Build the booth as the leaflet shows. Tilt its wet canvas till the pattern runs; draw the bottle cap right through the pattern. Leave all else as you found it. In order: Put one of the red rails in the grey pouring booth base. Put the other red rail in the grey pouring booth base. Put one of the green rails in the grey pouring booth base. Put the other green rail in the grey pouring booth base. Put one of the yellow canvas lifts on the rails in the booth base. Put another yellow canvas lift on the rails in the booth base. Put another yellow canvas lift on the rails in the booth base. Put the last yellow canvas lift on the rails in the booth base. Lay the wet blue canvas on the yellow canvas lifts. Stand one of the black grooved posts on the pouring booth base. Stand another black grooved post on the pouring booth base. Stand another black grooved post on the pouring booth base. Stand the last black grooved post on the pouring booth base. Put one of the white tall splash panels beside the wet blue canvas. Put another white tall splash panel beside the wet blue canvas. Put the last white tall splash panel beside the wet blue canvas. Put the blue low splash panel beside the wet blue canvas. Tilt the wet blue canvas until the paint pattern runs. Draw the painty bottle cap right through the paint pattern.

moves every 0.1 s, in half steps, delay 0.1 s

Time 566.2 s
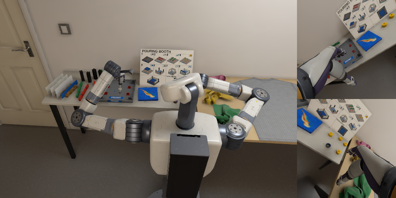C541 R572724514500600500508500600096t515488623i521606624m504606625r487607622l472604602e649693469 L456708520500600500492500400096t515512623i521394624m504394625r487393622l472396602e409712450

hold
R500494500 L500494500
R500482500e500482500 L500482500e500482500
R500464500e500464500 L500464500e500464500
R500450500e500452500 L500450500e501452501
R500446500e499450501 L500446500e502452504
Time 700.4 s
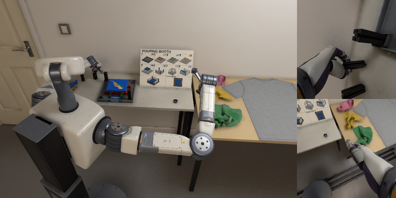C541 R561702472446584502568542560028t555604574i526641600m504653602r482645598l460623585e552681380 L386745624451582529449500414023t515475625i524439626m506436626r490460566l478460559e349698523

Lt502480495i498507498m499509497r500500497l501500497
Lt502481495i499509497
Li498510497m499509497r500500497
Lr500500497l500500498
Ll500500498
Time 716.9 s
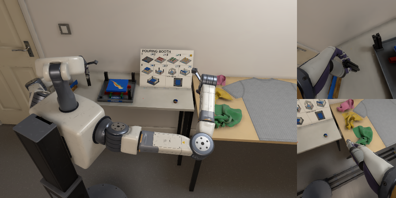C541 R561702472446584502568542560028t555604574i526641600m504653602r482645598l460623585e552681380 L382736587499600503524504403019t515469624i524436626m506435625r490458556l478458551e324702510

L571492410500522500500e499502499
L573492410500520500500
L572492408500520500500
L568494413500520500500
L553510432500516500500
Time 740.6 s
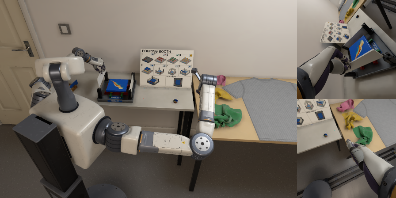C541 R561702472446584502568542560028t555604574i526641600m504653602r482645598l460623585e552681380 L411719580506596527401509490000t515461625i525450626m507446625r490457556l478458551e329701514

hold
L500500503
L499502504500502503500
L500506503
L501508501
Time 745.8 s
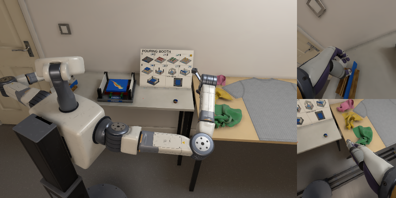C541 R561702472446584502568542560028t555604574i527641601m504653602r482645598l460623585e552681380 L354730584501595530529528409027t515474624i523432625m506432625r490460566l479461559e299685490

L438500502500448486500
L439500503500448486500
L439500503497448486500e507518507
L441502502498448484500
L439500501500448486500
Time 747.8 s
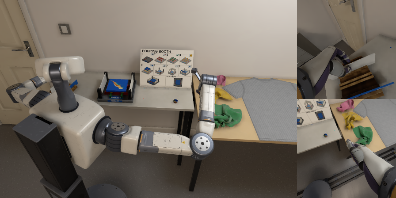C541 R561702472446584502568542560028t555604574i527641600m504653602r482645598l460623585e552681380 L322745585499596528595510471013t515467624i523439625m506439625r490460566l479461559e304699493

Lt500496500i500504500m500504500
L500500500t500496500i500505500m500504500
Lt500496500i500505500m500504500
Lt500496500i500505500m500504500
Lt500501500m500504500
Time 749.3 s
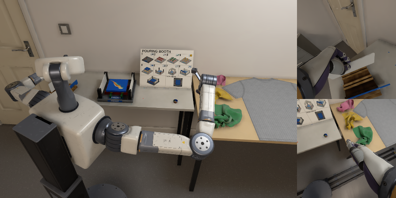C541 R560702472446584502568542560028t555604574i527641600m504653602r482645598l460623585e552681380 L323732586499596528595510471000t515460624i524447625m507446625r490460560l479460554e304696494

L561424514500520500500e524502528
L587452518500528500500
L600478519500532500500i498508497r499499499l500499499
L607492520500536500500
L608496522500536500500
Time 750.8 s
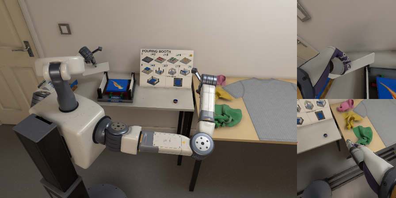C541 R561702472446584502568542560028t555604574i526640601m504653602r482645598l460623585e552681380 L399716600520596519540509409000t515460624i524446625m507446625r490458556l478458551e340706517

L607496523501534499500
L607496523501534499500
L605496522500534500500
L608496522500536500500
L593504518501530499500
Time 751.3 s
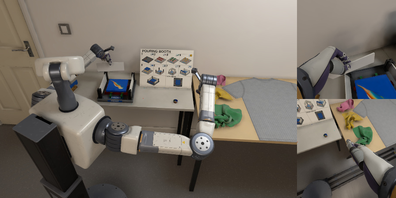C541 R561702472446584502568542560028t555604574i526640601m504653602r482645598l460623585e552681380 L427715605525596511510509401000t515460624i524446625m507446625r490458556l478458551e359704523

L566520515501522499500
L534526507501512499500
L513516504
hold
hold
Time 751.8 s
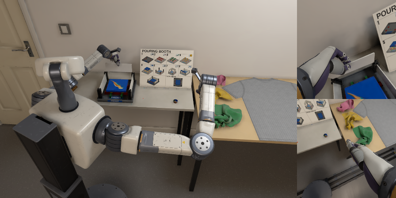C541 R561702472446584502568542560028t555604574i526640601m504653602r482645598l460623585e552681380 L440719608527596508496510401000t515460624i524446625m507446625r490458556l478458551e369703524

hold
L499500499
L498504496499500499500
L500506494
L500508497499498499500
L500510500
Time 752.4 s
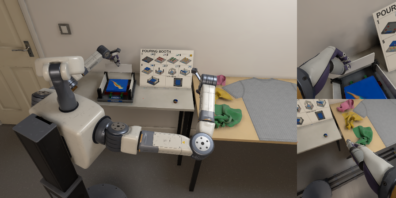C541 R561702472446584502568542560028t555604574i526640601m504653602r482645598l460623585e552681380 L440720607527596508496509401000t515460624i524446625m507446625r490458556l478458551e369703523

L500510500
L500510500
L500508500e494500500
L500508500e494500500
Le497500500
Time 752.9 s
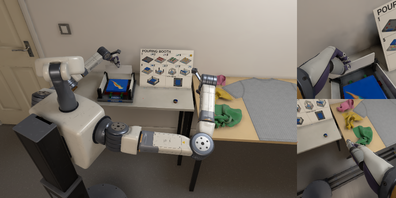C541 R561702472446584502568542560028t555604574i526641601m504653602r482645598l460623585e552681380 L440723607527596508497509400000t515460624i524446625m507446625r490458556l478458551e369704523

hold
hold
L499522499
L499546499
L499560499499502501500
L500558500
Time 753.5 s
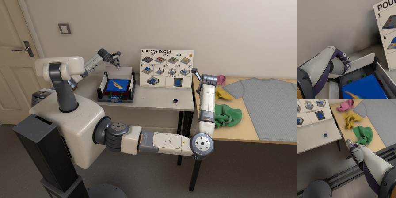C541 R561702472446584502568542560028t555604574i526641601m504653602r482645598l460623585e552681380 L440728607527596508497509400000t515460624i524446625m507446625r490458556l478458551e368707522

L501552499
L501544499
L501530499
L500520500
L500510500
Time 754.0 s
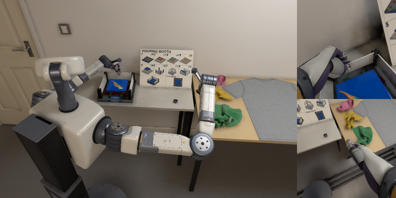C541 R561702472446584502568542560028t555604574i526641601m504653602r482645598l460623585e552681380 L440740607527596507496508400000t515460624i524446625m507446625r490458556l478458551e368712520

hold
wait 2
L500502500t502488496i499507498m499505498
L500500500t501496499i500502499m500502499
Lt500501500i500499500m500499500
L500494500t500503500i500497500m500497500
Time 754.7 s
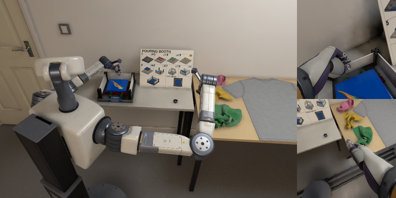C541 R561702472446584502568542560028t555604574i526641601m504653602r482645598l460623585e552681380 L440741607527596507496509400000t516460624i524446626m506446625r490458556l478458551e368712520

L500470500t500505500i499495500m500495500
L499444501t500505500i499494500m500494500r500500503l500502504
L500430500i500496500m500497500r500501504l500501503e498466514
L500434500r500500505l501502506
L500458500r500500504
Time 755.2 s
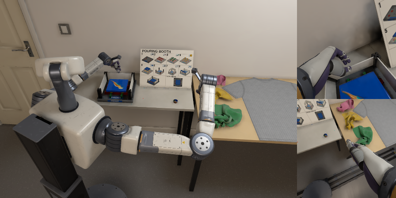C541 R561702472446584502568542560028t555604574i526641600m504653602r482645598l460623585e552681380 L440732607527596507496509400012t515466625i523440626m507439625r490458559l478460554e368708522

L500486500r500500504l500500503
Lr500500502l500500502
Lr500500502l500500502
hold
L500500500r500501501 B500500504
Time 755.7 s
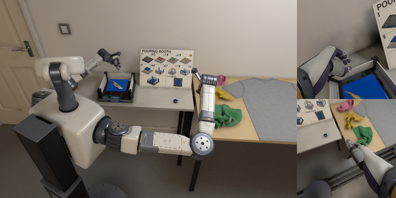C541 R561702472446584502568542560028t555604574i526641600m504653602r482645598l460623585e552681380 L440726607527596507496509400012t515466624i524439626m507440625r490458564l478461559e368705523

Lr500501501 B500500515
B500500531
Lr500501501 B500500546
B499500558
B499501566
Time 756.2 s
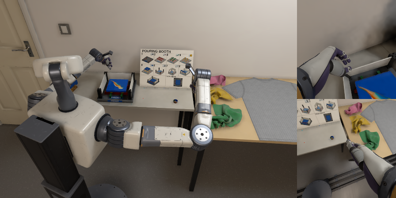C541 R552702487446584497561542567028t555604574i526641600m504653602r482645598l460623585e553681392 L418726609526596510506509401012t515467624i524439626m507440625r490460566l478461559e358705519

B500501569
B500501569
B500500564
B500500555
B500500543
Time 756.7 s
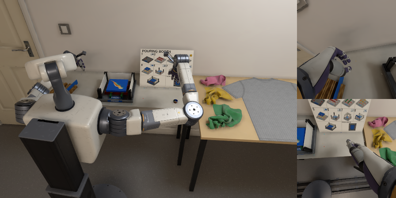C541 R526702520449584483543542580028t555604574i526641600m504653602r482645598l460623585e551681428 L366726604523596516531508405012t515467624i524439626m507440625r490460566l478461559e330705502

B500500527
B500500511
hold
hold
hold
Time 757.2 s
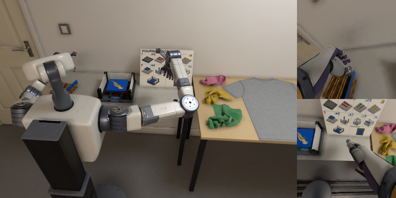C541 R518702527450584480538542582029t555604574i526641600m504653602r482645598l460623585e548681440 L352726601522596518537509407012t515467624i524439626m507440625r490460566l478461559e321705495

hold
hold
L495508487495486506500t500507500i500493500m500493501
L492516476488470513500
L492522468481460518500m500494500
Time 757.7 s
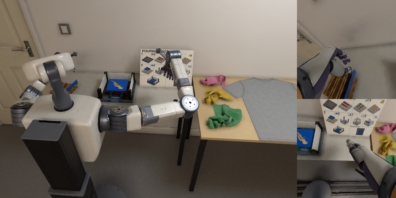C541 R518702527450584480538542582029t555604574i526641600m504653602r482645598l460623585e548681440 L352727600520597517540508409015t515468625i524438626m507439625r490460566l478461559e321706495

Ri500500499 L490522466479458519500
L488524466479456519500
Ri500500499 L486524465479456519500
Ri501504495 L486524465478456521500
L486524465478456521500
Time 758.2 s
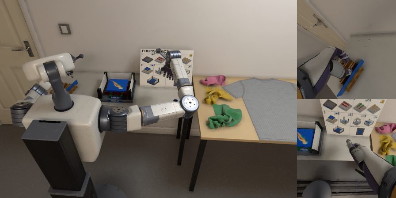C541 R518702527450584480538542582027t555604574i526638603m504653602r482645598l460623585e548681440 L347734590498600502573503432026t515473624i524432626m507433625r490460566l478461559e329705498

L488524466479456519500
L488528466479458519500
L488532472482464519500
L489534476486470515500
L494524486492482509500
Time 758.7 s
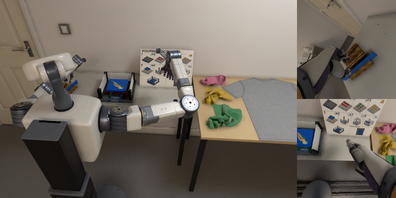C541 R518702527450584480538542582028t555604574i527640601m504653602r482645598l460623585e548681440 L343741581484597482592508461026t515473624i524432626m507433625r490460566l478461559e341702502

hold
hold
hold
hold
L499524501t500494500i500506500m500505500
L499546501
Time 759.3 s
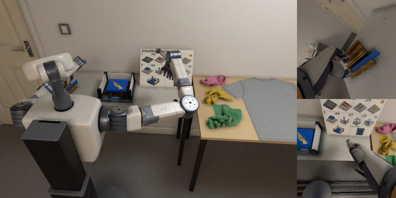C541 R518702527450584480538542582028t555604574i527640601m504653602r482645598l460623585e548681440 L343743579483596479594510466026t515473624i524432626m507433625r490460566l478461559e345701503

L500554500i500506500m500505500
L500544500t500495500i500506500m500505500
L500526500t499496500i500506500m500505500
Lt499496500i500506500m500505500
Lt500495500i500507500m500505500
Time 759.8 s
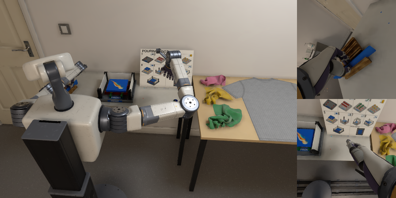C541 R518702527450584480538542582028t555604574i527640601m504653602r482645598l460623585e548681440 L343753580482596479594510466010t515465625i524442626m507440625r490460566l478461559e348705502

L500500500t500495500i500506500m500505500
Lt500500499m500505500
Lt500497499i499503499m500501500
Lt501491497i498506498m499502499r500500499l501500499
Lt502483495i498507497m499504497r500500497l501500497
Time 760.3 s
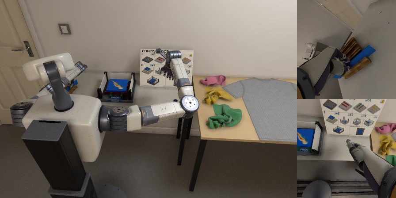C541 R518702527450584480538542582028t555604574i527641601m504653602r482645598l460623585e548681440 L343753580483596479594510466002t515464625i524448626m507447625r490460566l478461559e348705502

Lt502480493i497509496m499506496
Lt502482493r500500497
Li497510496m500507497r500500497l500500498
Li498511496l501500498
Lt502483494r500500497l501499498
L500480500r500500497l500499498
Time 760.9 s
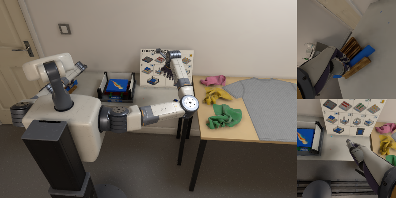C541 R518702527450584480538542582028t555604574i527641601m504653602r482645598l460623585e548681440 L343753580483596479594509466000t515461624i524448626m507447625r490460561l479461555e348705502

L500446500
L510416498500502500500r500499497l500500498e478470506
L525402493500510500500
L546414486500518500500i497509496m499507496l500499498
L569440482499526499500e483484501
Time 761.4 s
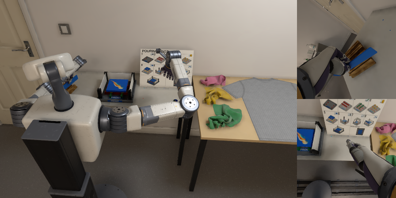C541 R518702527450584480538542582028t555604574i527641601m504653602r482645598l460623585e548681440 L344741579482596479593510465000t515461624i525449626m507447625r490460558l479460553e344700503

L584464477499532499500r499499499e479468505
L594480473499538501500e480468503
L604490468500540500500e496480504
L606494468499540499500t503482493r500498500
L605492470499542499500
